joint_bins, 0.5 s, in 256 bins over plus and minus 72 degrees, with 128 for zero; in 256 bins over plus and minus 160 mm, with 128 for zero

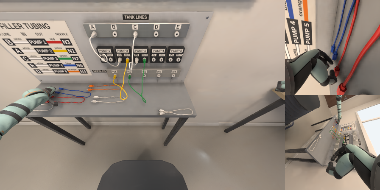R joints -5 75 55 113 151 -115 -24, 337 -445 1151, 45 -11 -88, 26 97 1, 0, tips 15 30 91, 16 48 92, 5 36 62. L joints 28 68 -27 70 33 -41 31, 559 630 870, 15 59 -79, -98 1 -18, 8, tips 7 -26 88, 15 -54 92, 6 -37 62. Torso joints 250. Base. Head 0 43. Camera 132 -3 1373, 65 0 -76, 0 -100 0

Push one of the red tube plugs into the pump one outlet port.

128 128 128 128 128 128 128 1 128 128 128 128 128 128 128 128 128 128 128 128 128 128 128 128 2 128 126 128 128 134 128 128 128 128 128 128 128 128 128 128
